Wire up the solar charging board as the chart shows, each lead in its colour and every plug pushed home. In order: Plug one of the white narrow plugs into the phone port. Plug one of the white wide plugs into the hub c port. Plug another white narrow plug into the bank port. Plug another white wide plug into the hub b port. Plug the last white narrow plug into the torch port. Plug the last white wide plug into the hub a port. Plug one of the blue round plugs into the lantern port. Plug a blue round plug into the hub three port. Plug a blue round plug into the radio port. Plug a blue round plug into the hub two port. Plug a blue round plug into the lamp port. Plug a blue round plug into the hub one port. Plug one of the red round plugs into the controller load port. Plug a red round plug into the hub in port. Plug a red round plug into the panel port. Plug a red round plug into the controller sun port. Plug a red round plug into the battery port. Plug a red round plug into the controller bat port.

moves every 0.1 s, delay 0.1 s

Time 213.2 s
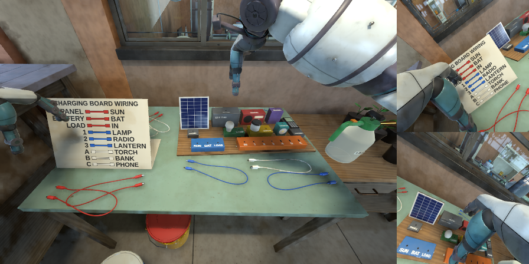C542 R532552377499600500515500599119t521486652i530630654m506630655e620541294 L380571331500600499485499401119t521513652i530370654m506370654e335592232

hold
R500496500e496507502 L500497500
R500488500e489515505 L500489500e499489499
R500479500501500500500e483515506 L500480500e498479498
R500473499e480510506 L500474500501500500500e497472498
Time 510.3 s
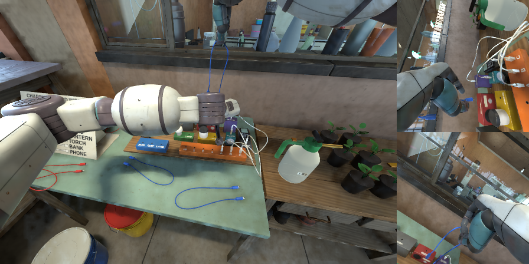C542 R517522391504596529515470594000t524548634i528564636m509555580e611507297 L522592380476568569411513457012t521465653i523419655m509446593e396558326

hold
hold
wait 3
L499500506501500499500
L498501512502500498500
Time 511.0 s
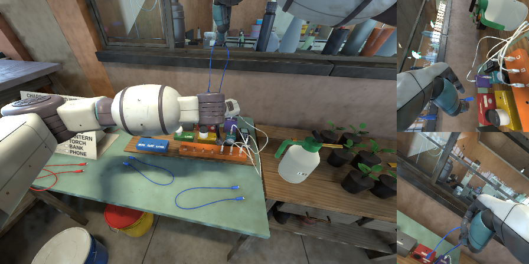C542 R517522391504596529515470594000t524548634i528564636m509555580e611507297 L522592380476568569411513457012t521465653i523419655m509446593e396558326

L497503517503500496500
R500500500500500499500 L497506518504500496500e493507496
L497508516504500496500
L496509512503501496500
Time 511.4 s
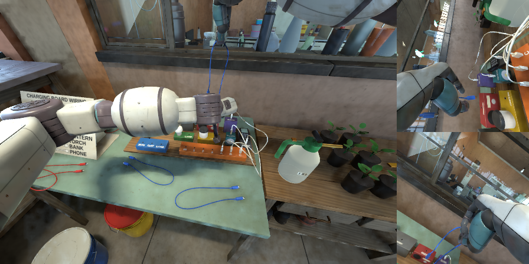C542 R517522391505595529514470594000t524548634i528564636m509555580e611507297 L521593387479567571411518457012t521465653i523419655m509446593e394560325

R500500500 L494508507503501496500
L492507503
L492504499502500498500
L494501498
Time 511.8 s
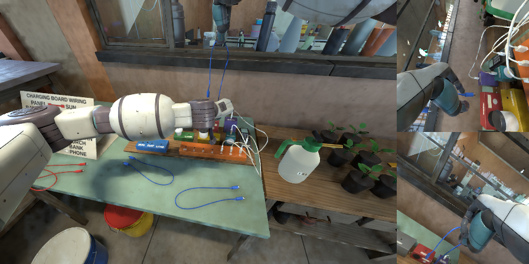C542 R517522391505595529514470594000t524548634i528564636m509555580e611506297 L519596390483565574412524458012t521465653i523419655m509446593e391564323

L496501498501500499500
hold
hold
hold
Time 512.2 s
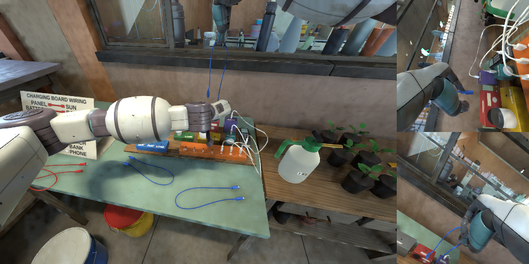C542 R517522391505595529514470594000t524548634i528564636m509555580e611506297 L517597390484564575413526459012t521465653i523419655m509446593e389565322

hold
L502500496
L503500493
L503500494
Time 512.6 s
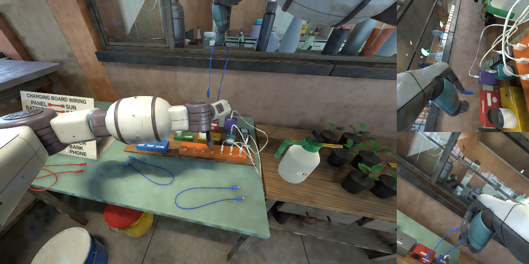C542 R517522391505595529514470594000t524548634i528564636m509555580e611506297 L517597389483564575413526459012t521465653i523419655m509446593e389565322

L501500498
hold
hold
hold
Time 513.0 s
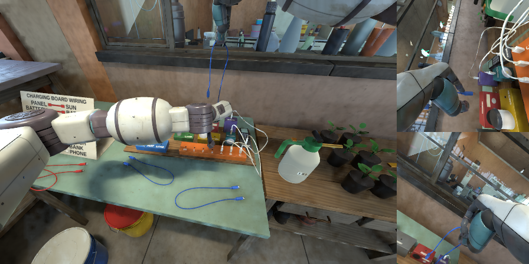C542 R517522391505595529514470594000t524548634i528564636m509555580e611506297 L518597388483564575413526459012t521465653i523419655m509446593e389565322

hold
L501500498
L501500496
hold
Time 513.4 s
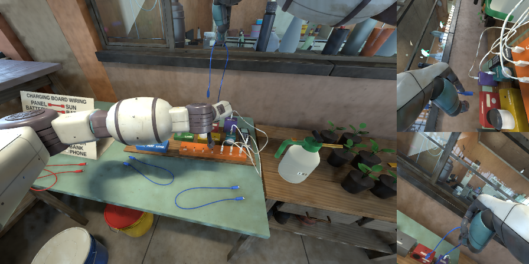C542 R517522391505595529514470594000t524548634i528564636m509555580e611506297 L518597388483564575413526459012t521465653i523419655m509446593e389565322

hold
hold
hold
hold
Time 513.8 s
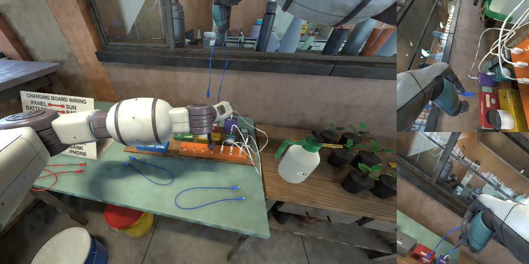C542 R517522391505595529514470594000t524548634i528564636m509555580e611506297 L518597387483564575413526459012t521465653i523419655m509446593e389566322

L501500500t500497500i500503500
Lt500495500i500504500
L502500501i500504500
L502500501t500496500i500504500
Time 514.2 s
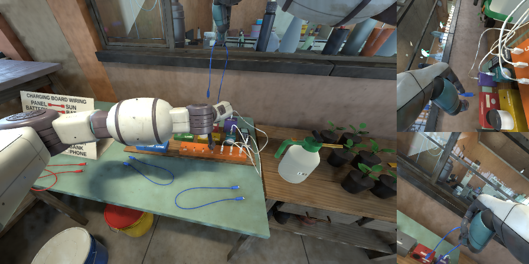C542 R517522391505595529514470594000t524548634i528564636m509555580e611506297 L518597387483564575413526459007t521461653i523422655m509446593e390566322

L502500501t500496500i500504500
L502500500t500496500i501504500
Lt500496500i501505500
Lt500496500i501505500
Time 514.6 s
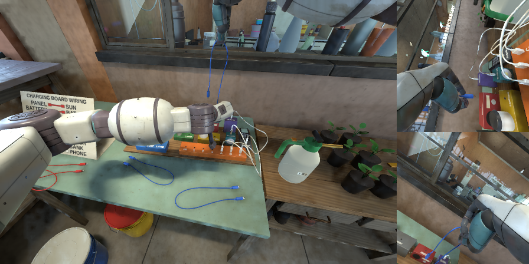C542 R517522391505595529514470594000t524548634i528564636m509555580e611506297 L519597387483564575413526459000t521457653i524427655m509446593e390566322

Lt500495500i500505500
Lt500495500i500505500
Lt500499500i500502500
Lt501497498i501504498m500500499
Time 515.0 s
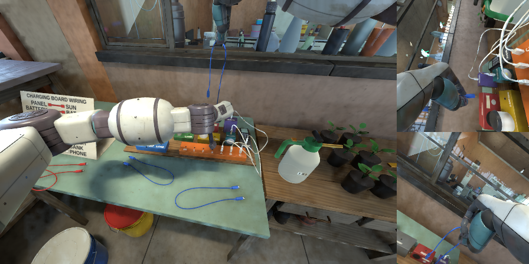C542 R517522391505595529514470594000t524548634i528564636m509555580e611506297 L519597387483564575413526459000t521453654i524431656m509446593e390566322

Lt501490497i502510497m500501496
R500502500 L500501501t501489497i502511497e501496501
R502515502 L502510502500500501500m500500496
R503530504e507514500 L504520504499500502500m500500496
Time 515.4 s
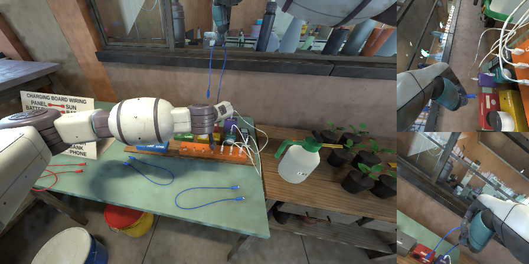C542 R518524391505595529514470594000t524548634i528564636m509555580e611508297 L520598388483564575413525459000t522452653i525432655m509446589e391565323

R505543506e508521501 L505531505t501490497m500500496
R505546506e508523501 L505533507499500502500t501489497m500500496
R504541504e507522501 L503534505499500503500m500500496
R502533501e506516500 L502528503499500503500m500500496
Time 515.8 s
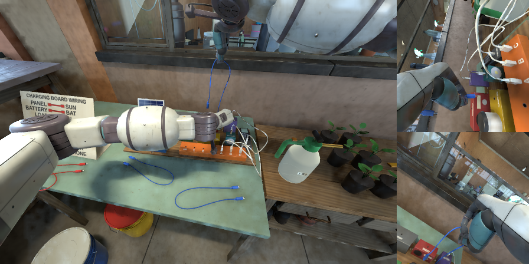C542 R519539393505596529514470594000t524548634i528564636m509555580e613513297 L521609389481565574412522458000t522452653i525432655m509446584e393569322

R501523500 L501523501499500502500
R500521500 L501520500i502511496m500499497
R499516500 L500517500499500501500
R499512501 L500512501
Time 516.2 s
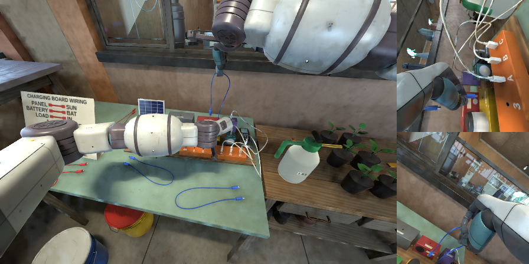C542 R520550394505595529514470594000t524548634i528564636m509555580e615520298 L522619390480565573411519458000t521452654i525433655m509445580e396574322

R500505500
L500502499
Lm500499499
hold
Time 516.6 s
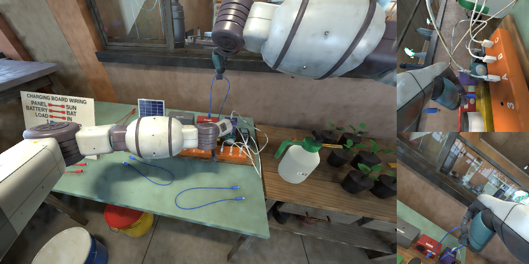C542 R520552394505595529514470594000t524548634i528564636m509555580e615522298 L522621390479565573411519458000t521452654i526433655m509445579e396576322

hold
hold
hold
R500500500 L500500500501500501500
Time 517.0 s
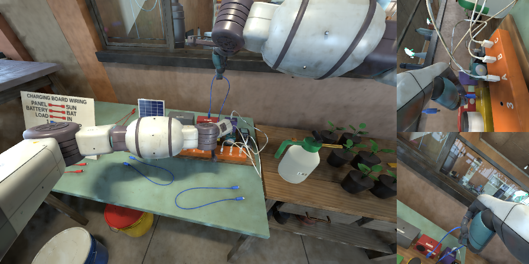C542 R520552394505595529514470594000t524548634i528564636m509555580e615522298 L522622390479565573411519458000t521452654i526433655m509444579e396576322

L500501500504500502500
L500503500507500502500
L500504500506500501500
L500503501
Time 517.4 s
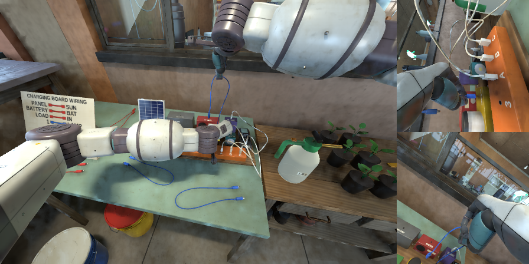C542 R520552394505595529514470594000t524548634i528564636m509555580e615522298 L521622390478560577411519459000t521452654i526433655m509444579e397577322

L500502502e500497502
L500502503e501497502
L500502503
L500502503
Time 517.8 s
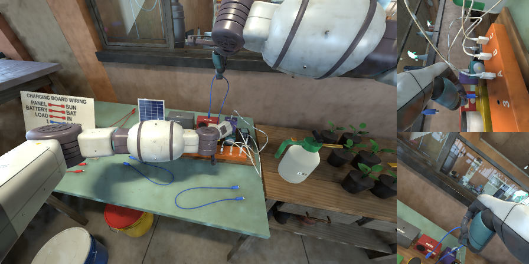C542 R520551393505595529514470594000t524548634i528564636m509555580e615522298 L521623391478559577411520459000t521450653i526435654m509444579e397577322

L500503501i500506498
L500504500
L499504498501500499500
L499504497501500498500
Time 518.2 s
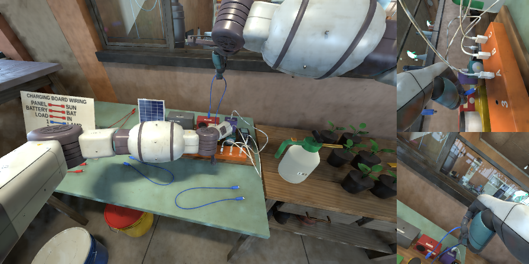C542 R520551394505595529514470594000t524548634i528564636m509555580e615522298 L521624391478559577411520459000t521448653i525437654m509444579e397578321

L499503497501500498500
hold
hold
hold
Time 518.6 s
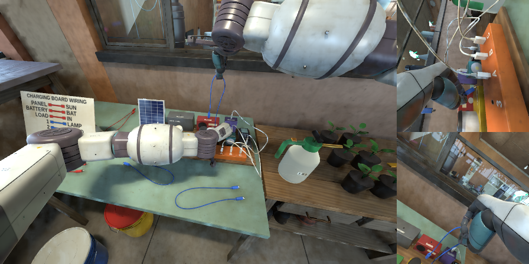C542 R520551394505595529514470594000t524548634i528564636m509555580e615522298 L521625391479559578411522459000t521448653i525437654m509444579e396580320

Lt501495498i501504498m500500501
Lt501503500i500496500m500501506
Lt500513501i498486501m500499509
Lt501516501i498484501m500501511
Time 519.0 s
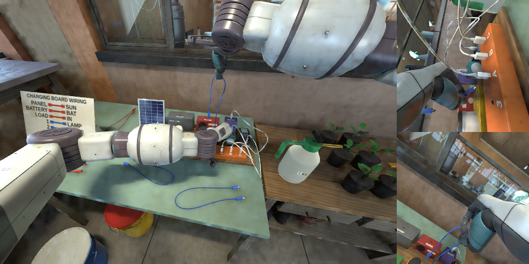C542 R520551394505595529514470594000t524548634i528564636m509555580e615522298 L521625391479559578411522459000t521452653i525432654m509445584e396580320

Lm500501509
Lt500506500m499500503
Lm500500502
Lm500500501
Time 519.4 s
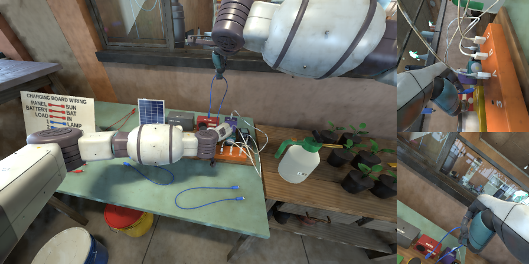C542 R520551394505595529514470594000t524548634i528564636m509555580e615522298 L521625391479559578411522459011t522464653i524420655m508445591e396580320

hold
hold
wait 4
L501497496
L503491488
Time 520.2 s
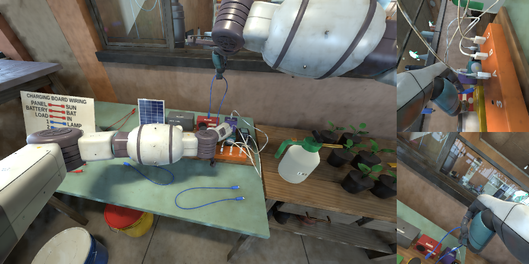C542 R520551394505595529514470594000t524548634i528564636m509555580e615522298 L521625391479559578411522459011t521464653i523420655m509445593e396580320

R500493499 L505483481
R499481498e499488499 L506475478498500500500e501488505
R498468497e497482498 L505468480497500501500e502481508
R497461497500500501500e495479498 L503462485495500502500e502475509
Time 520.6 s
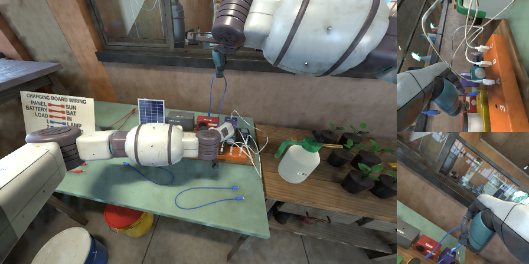C542 R519547393505595529514470594000t524548634i528564636m509555580e615518297 L523617383480560577411522460011t521464653i523420655m509445593e396576322

R496461497e495480499 L501462491494500502500e502474509
R497463497e494481499 L500462496494500502500e501473508
R498468498e495484499 L499467498494500502500e501476507
R499472498 L498469501495500501500e500479505
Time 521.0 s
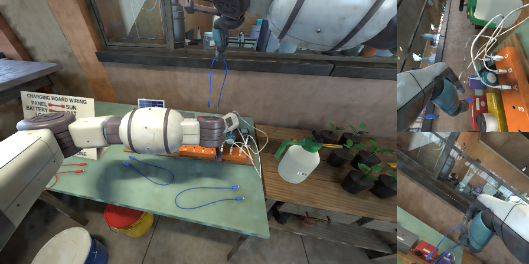C542 R518531392504596529515470594000t524548634i528564636m509555580e613510297 L523602379478565573411516458011t521464653i523420655m509445593e397566325

R499478498 L497476502496500501500e499481504
R499483499 L495480504497500501500
R499489499 L495487504
R499494500 L497494503499499500500
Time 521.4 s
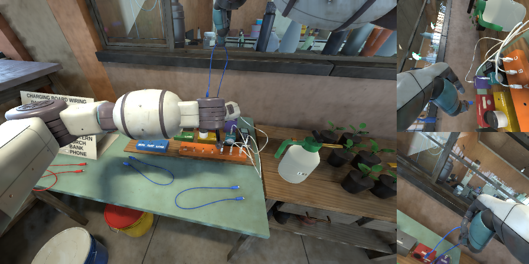C542 R518523391504596529515470594000t524548634i528564636m509555580e611507297 L522593380477568570410513458011t521464653i523420655m509445593e396560326

hold
hold
hold
hold
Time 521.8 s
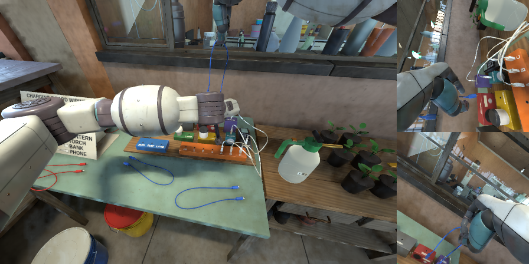C542 R517522391504596529515470594000t524548634i528564636m509555580e611506297 L521592380477568569411513457011t521464653i523420655m509445593e396559326

hold
hold
hold
hold
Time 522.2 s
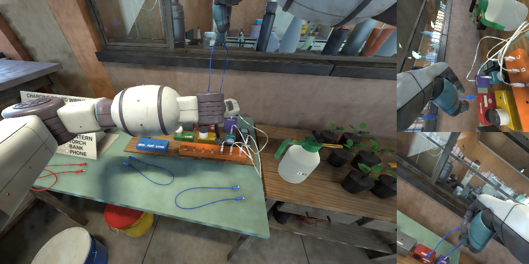C542 R517522391504596529515470594000t524548634i528564636m509555580e611507297 L522592381477568569411513457011t521464653i523420655m509445593e396559326

hold
hold
hold
hold
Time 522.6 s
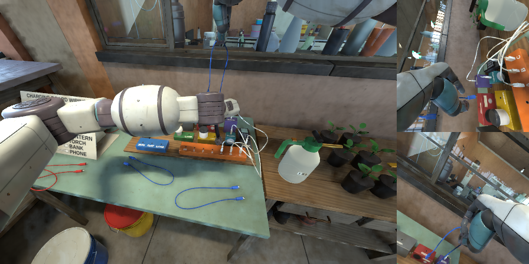C542 R517522391504596529515470594000t524548634i528564636m509555580e611507297 L522592381477568569411513457011t521464653i523420655m509445593e396559326

hold
hold
hold
hold
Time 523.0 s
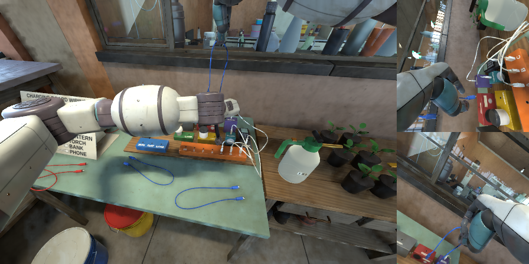C542 R517522391504596529515470594000t524548634i528564636m509555580e611507297 L522592381477568569411513457011t521464653i523420655m509445593e396559326

hold
hold
hold
hold
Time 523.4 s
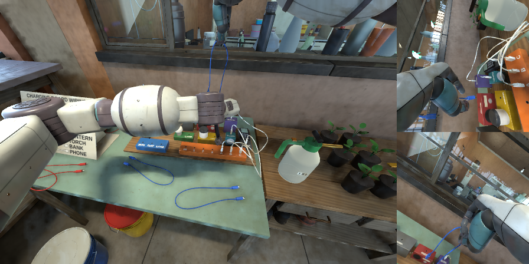C542 R517522391504596529515470594000t524548634i528564636m509555580e611507297 L522592381477568569411513457011t521464653i523420655m509445593e396559326

hold
hold
hold
L500502506500500498500
L499505513500500496500
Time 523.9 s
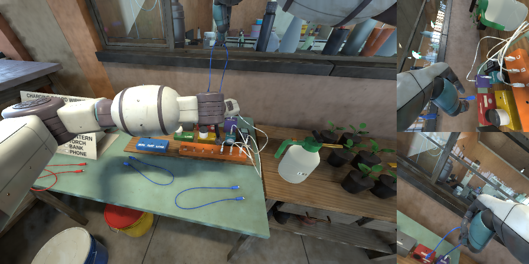C542 R517522391504596529515470594000t524548634i528564636m509555580e611507297 L522592381477569569411514457011t521464653i523420655m509445593e395560326

L498508516501500495500
L497510515501501494500
L495510510501501494500
L492508505501500495500
